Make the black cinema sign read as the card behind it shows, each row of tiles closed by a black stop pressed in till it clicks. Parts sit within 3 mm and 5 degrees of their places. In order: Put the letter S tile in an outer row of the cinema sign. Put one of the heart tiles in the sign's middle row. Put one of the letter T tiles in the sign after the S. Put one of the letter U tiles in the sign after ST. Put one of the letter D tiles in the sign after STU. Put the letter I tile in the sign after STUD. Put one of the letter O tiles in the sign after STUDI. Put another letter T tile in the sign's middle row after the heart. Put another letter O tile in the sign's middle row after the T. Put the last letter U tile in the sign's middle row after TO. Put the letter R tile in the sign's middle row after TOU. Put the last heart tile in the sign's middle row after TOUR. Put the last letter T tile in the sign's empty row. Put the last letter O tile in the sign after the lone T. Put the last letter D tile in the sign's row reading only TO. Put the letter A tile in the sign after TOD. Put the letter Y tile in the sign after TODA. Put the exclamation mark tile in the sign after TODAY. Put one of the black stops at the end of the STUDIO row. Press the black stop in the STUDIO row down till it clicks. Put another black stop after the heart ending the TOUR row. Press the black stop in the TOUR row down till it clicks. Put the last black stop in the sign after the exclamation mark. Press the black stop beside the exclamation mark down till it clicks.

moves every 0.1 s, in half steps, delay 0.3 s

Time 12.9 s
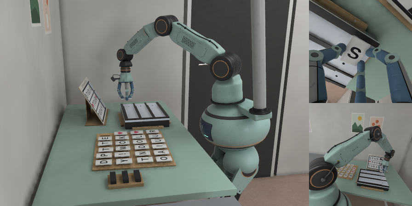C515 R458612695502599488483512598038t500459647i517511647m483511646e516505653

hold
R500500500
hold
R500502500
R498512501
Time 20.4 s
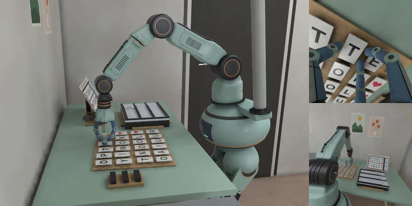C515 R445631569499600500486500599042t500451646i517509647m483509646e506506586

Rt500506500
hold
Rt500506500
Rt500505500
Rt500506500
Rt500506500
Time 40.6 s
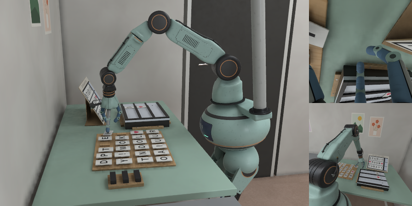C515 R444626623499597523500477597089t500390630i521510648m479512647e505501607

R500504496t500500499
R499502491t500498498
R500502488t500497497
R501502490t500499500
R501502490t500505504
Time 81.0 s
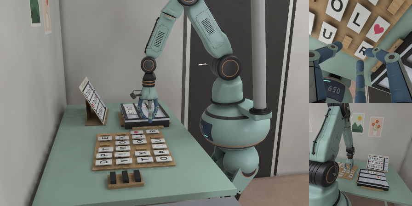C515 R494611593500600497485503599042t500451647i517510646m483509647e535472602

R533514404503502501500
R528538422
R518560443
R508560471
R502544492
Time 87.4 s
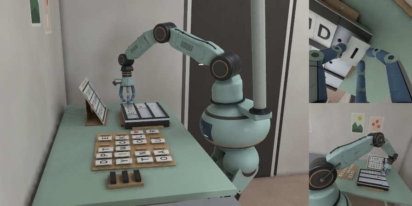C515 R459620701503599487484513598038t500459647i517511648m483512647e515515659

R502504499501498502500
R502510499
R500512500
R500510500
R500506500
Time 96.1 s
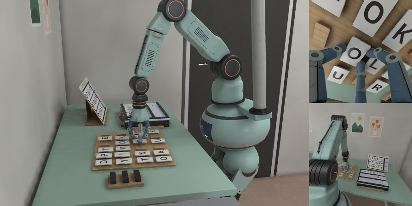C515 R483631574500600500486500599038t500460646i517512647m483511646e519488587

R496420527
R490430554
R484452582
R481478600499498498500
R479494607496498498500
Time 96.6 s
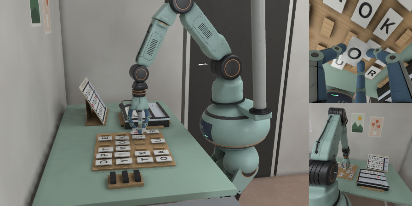C515 R483616578499600500486500599038t500460646i516512647m483511646e526480591

R480500608496498498500
R480500606497498499500
R479500607
R480500606500498500500
R479500607499498498500
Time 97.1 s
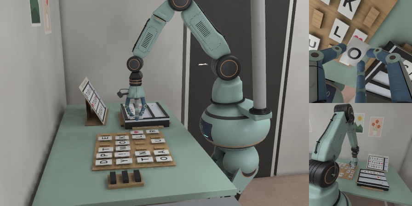C515 R478612605501600496485504599038t500460646i516512647m483511646e528477605

R479500607497498499500
R480500606
R480500606500498500500
R480500606499498498500
R479500607497498499500
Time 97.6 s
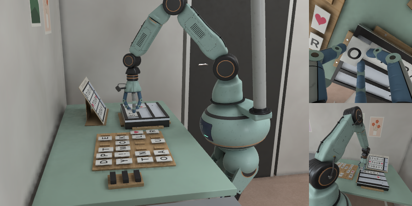C515 R471612637501600493483507598038t500460646i516512647m483511646e523481622

R479500607
R480500608499500498500
R481500607497500499500
R480500606497498499500
R479500607497498499500
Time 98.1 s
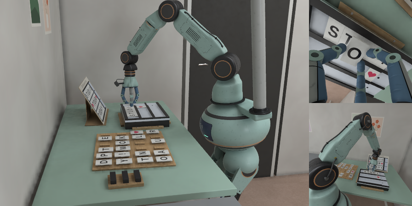C515 R466612666503600490482510598038t500460646i516512647m483511646e520490637

R479504607497498499500
R482516597
R483530585
R489538553
R496538519
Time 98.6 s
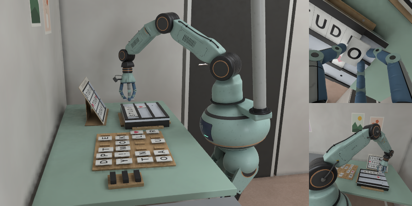C515 R461613694504599487481514597038t500460646i516513647m483511646e516506654

R499524503
hold
hold
hold
R499504498501498502500
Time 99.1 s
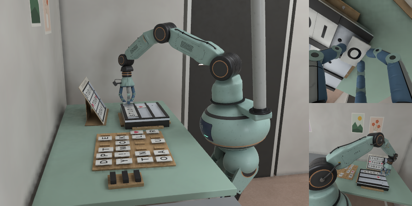C515 R459620701504599487481513597038t500460646i516513647m483511646e515515659

R498510497
R499512498
R500510500
R500506500
hold
hold
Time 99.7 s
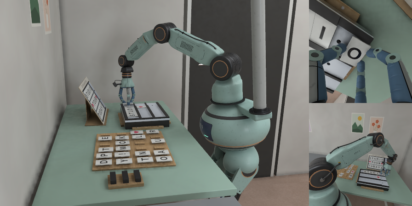C515 R459622701503599488480512597038t500460646i516513647m483511646e514515659

Rt500494500i500496500m500498500
Rt500492500
Rt500492500i500495500m500499500
Rt500492500
Rt500498500i500499500
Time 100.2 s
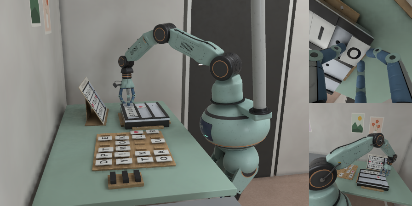C515 R459623701503599488480512597039t500457647i517511647m483510646e514515659

Rt500501500i500501500
Rt500503500i500503500
hold
Ri500501500
hold
Ri500499500
hold
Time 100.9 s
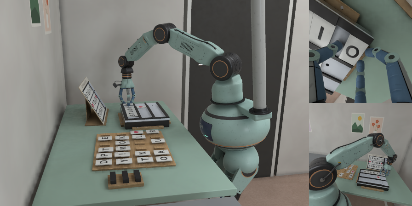C515 R459623701503599488480512597042t500452647i517510647m483510646e514515659

R500498500
R501490502500502500500
R502484499500504500500
R504488488499504498500
R505496475
R506500461
R510500449
R510500449
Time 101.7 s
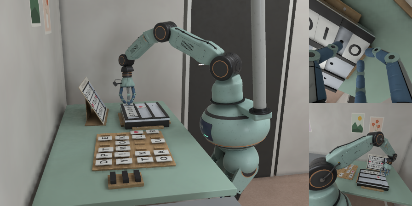C515 R460620699503599487482513598042t500452647i517510647m483510646e515513658

R508500454
R506500465
R505500478498500501500
R502500484
R502500489
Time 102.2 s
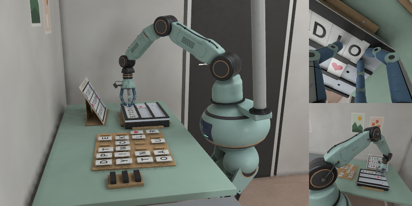C515 R462620686503599488482513598042t500452647i517510647m483510646e515505651

hold
R501500497
R500500500
hold
R500498500
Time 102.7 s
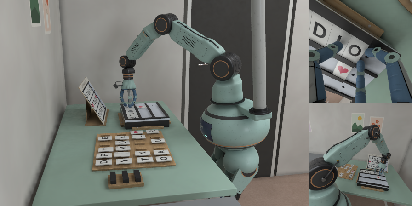C515 R463620684503599487482513597042t500452647i517510647m483510646e515503650

R499482498
R499466491
R497460462
R495466429
R491478406503500501500
R489490395504502500500
R487498392504502500500
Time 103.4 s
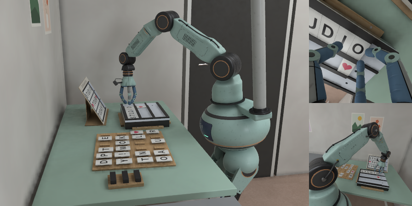C515 R462615680502599487482513597042t500452647i517510647m483510646e517499647

R489500391
R489500391501502502500
R489500395503502501500
R491500394
R490500392501500502500
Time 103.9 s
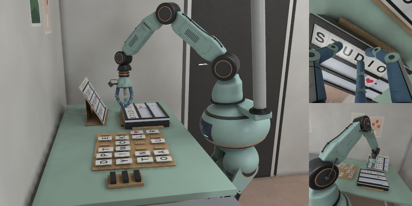C515 R459612653502600491483510598042t500452647i517510647m483510646e517490631

R488500393501500502500
R488500393503502501500
R490498392
R488498393
R488500393501500502500
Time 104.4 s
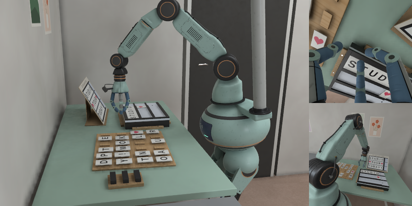C515 R456612621501600494484506598042t500452647i517510647m483510646e517487613

R489502395503502501500
R490500392
R488498393501500502500
R489500395503500501500
R490502392
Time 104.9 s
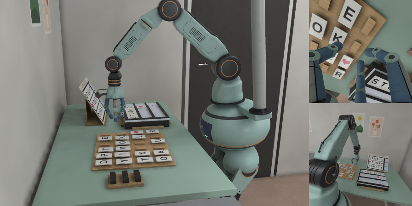C515 R453612592501600497485504599042t500452647i517510647m483510646e516488599

R488506393503502501500
R490514399
R491536416
R493558438
R497560469
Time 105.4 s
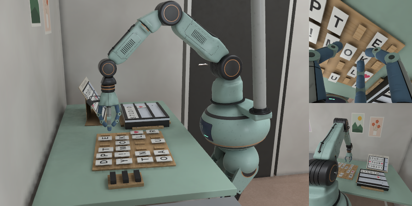C515 R450612563500600500486500599042t500452647i517510647m483510646e514495584

R499546491
R500524500
hold
hold
hold
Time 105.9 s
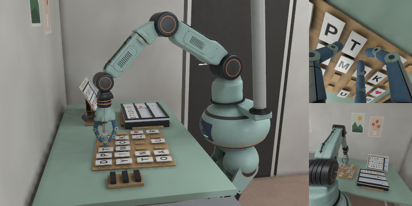C515 R449625552500600500486500599042t500452647i517510647m483510646e509504578

R501514502501500502500
R501526502
R500528500503502501500
R500522500
R500512500500500500500
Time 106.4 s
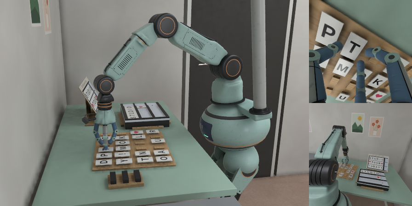C515 R449627552500600500486500599042t500452647i517510647m483510646e509505578

hold
hold
Rt500506500
hold
Rt500506500
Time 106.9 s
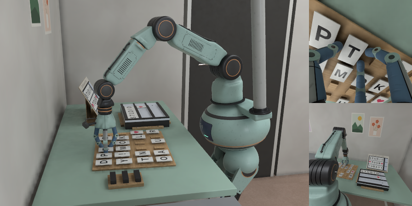C515 R449631552500600501487499599042t500452647i517510647m483510646e507508577

Rt500506500
Rt500506500i500499500m500499500
Rt500507499i500498500
Rt500508499i500497500
Ri500496499
Rt500508498i499495498
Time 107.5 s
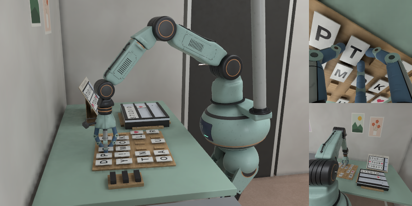C515 R449631552500600501487499599039t500458647i517511647m483511647e507508577

hold
hold
hold
R500482500
R501460502
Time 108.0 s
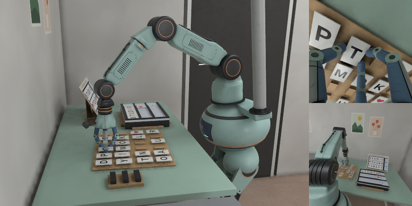C515 R449631552500600501487499599038t500459647i517511647m483512647e508508577

R502434511
R505420526
R510428556
R517452585499500498500
R520476601497500499500
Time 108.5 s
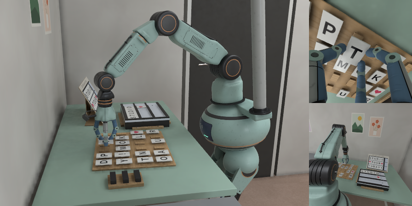C515 R449618554499600500487499599038t500459647i517511646m483512647e512499580

R519492607497500499500
R519500607496498498500
R519500607
R519500607499500498500
R519500607
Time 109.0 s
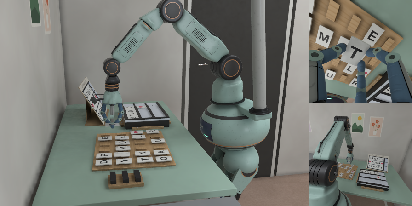C515 R454612581500600497486503599038t500460647i517511646m483512647e517488595

R520502608499500498500
R520500608497500499500
R520500608
R520500608499500498500
R520500608499500498500
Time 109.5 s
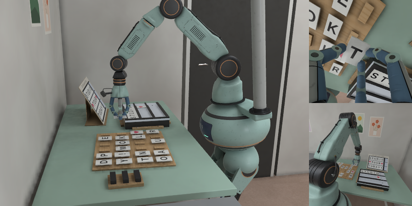C515 R460612610500600495486505599038t500460647i517511646m483512647e519484609

R520500608499500498500
R519500607499500498500
R520500608499498498500
R520500608499498498500
R519500607498500501500
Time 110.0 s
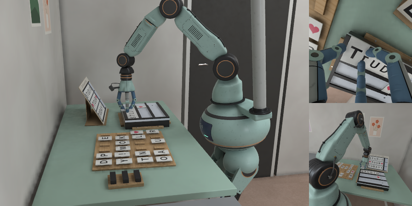C515 R465612636501600493486507599038t500460647i517511646m483512647e520484620

R519500607497500499500
R520500608
R520502608499500498500
R519500607
R520500608497500499500
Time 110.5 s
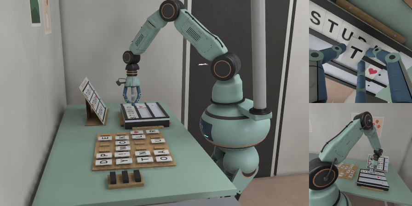C515 R471612669502599490485511598038t500460647i517511646m483512647e522489639

R519504607
R518516598499500498500
R516528587
R509536554
R504538521
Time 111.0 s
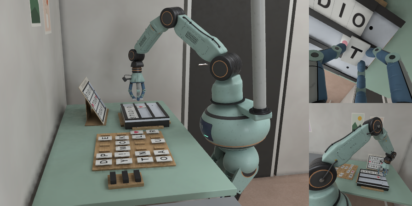C515 R475613695502599487485513598038t500460647i517511646m483512647e523495652

R499524503
hold
R500500500
hold
hold
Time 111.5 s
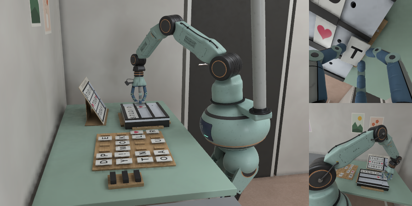C515 R477620705503599487485513598038t500460647i517511646m483512647e522505661

R500504500
R500508500
R500510500
R500510500501498502500
hold
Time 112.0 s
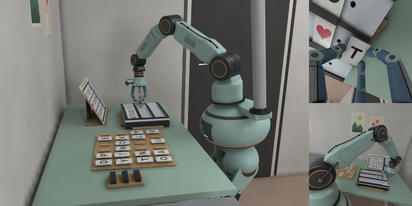C515 R477621705503599487485513598038t500460647i517511646m483512647e522505661

R500504500500500500500
hold
hold
Rt500494500i500499500m500497500
Rt500492501m501495500
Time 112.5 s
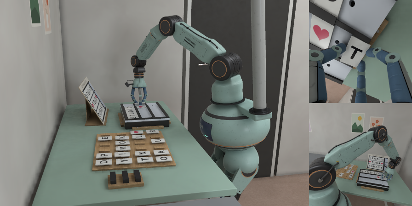C515 R477623705503599488485513598038t500460646i517511646m483512647e522506661

Rt500492500
Rt500493500
Rt500498500m500501500
Rt500501500
hold
hold
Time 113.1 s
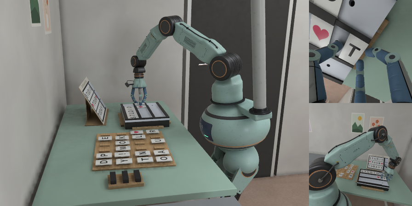C515 R477623705503599488485513598042t500449647i517510646m484508647e522506661

hold
R499490498500496500500
R499482498500494500500
R500486488
R503496475
R507500460
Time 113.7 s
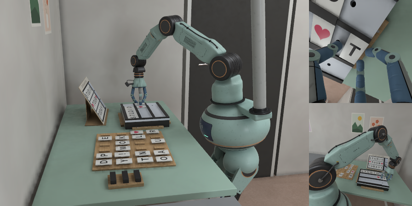C515 R477621704503599488483513598042t500451647i517510646m484509647e522505661

R511500447
R510500446
R510500449
R509500459
R505500471
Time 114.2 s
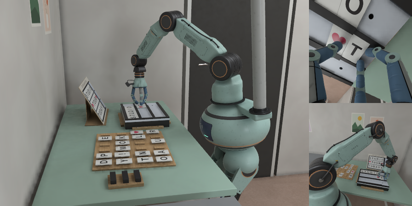C515 R479620694503599488482512598042t500451647i517510646m484509647e522498655

R502502484
hold
hold
hold
R500482500
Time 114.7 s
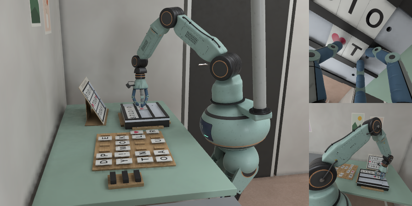C515 R480620687503599488482512598042t500451647i517510646m484509647e523495651

R500466493
R496460464
R492464432
R488478408503500501500
R487492399504502500500
R488498396503502501500
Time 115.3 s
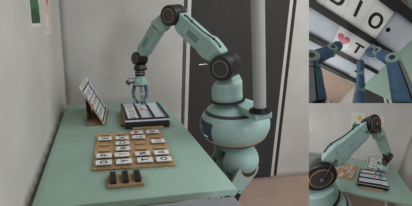C515 R480614682503599488482513598042t500451647i517510646m484509647e525489645

R485500395503502501500
R486500394
R486500394501500502500
R486500397501500502500
R486500394503502501500
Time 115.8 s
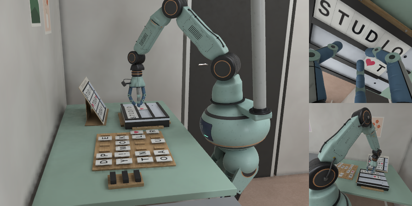C515 R476612654502600492483508598042t500451647i517510646m484509647e525482629

R486500397
R485500395501500502500
R485500395501500502500
R488500396503502501500
R488500396
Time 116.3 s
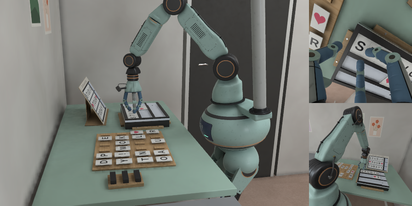C515 R472612626501600495484506599042t500451647i517510646m484509647e524480615

R485498395501502502500
R485500395503502501500
R486502397
R486506394503500501500
R488516401
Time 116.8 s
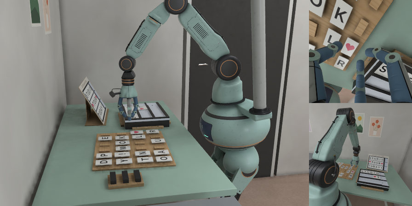C515 R468611598500600498486502599042t500451647i517510646m484509647e523481601

R489540421501500502500
R491560446
R494558473
R497544492
R500524500
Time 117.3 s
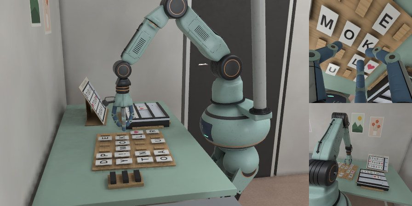C515 R465616574500600501486499599042t500451647i517510646m484509647e519486590

hold
hold
hold
R500512500500502500500
R499522498
